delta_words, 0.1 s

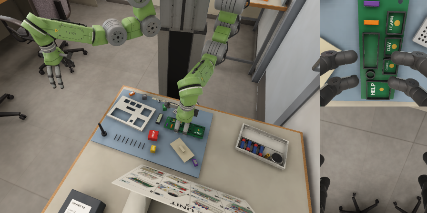R -470 633 671, 0 100 0, -8 0 -100, 126, tips 18 -74 147, 18 74 147, -18 74 147, -18 -74 147. L 103 730 442, 0 100 0, 34 0 94, 38, tips 19 27 130, 18 -27 131, -18 -27 131, -18 27 130. Base. Camera 1579, 0 80 60, 100 0 0

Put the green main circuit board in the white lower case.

R right 0m500500500 L down 2 close 1t500500500i500499500m500500500r500500500 B500500500
